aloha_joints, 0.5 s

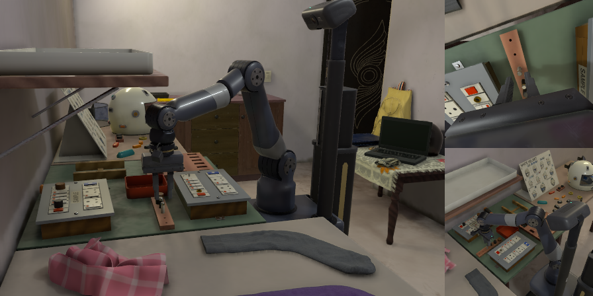R joints -28 33 68 0 78 116, 501 234 47, 0 0 -100, 100 3 0, 26. Torso joints 358. Base. Camera 614 1330 462, -24 -94 -25, -97 25 1
[-0.487, 0.582, 1.193, -0.001, 1.367, 2.026, 0.24, 0.358, 0.000, 0.000, 0.000]

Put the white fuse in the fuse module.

[-0.493, 0.602, 1.174, -0.001, 1.367, 2.031, 0.24, 0.358, 0.000, 0.000, 0.000]
